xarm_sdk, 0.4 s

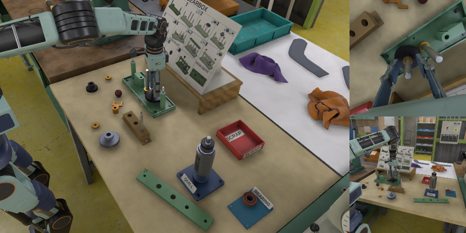R 609 -118 84, 0 0 -100, 39 92 0, 49. Base. Camera 65 -837 826, 48 52 -71, 76 -64 5
arm.set_servo_cartesian([609.2, -118.2, 84.0, 179.9, 0.1, 156.9])
arm.set_gripper_position(300)
base.move(0.0, 0.0, 0.0)

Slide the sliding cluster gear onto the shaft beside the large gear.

arm.set_servo_cartesian([607.3, -119.2, 126.4, 180.0, 0.1, 156.9])
